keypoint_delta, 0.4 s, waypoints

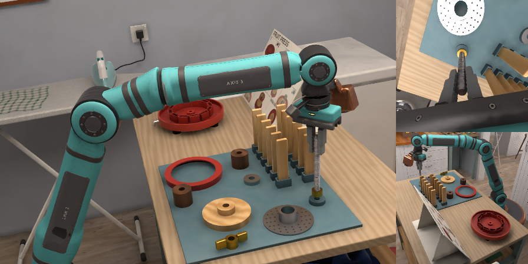R 236 647 1184, 0 100 1, -77 -1 64, 15. Base. Camera 820, -5 43 90, 99 11 0

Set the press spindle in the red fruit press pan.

R433463536492500513510500486 B500500500
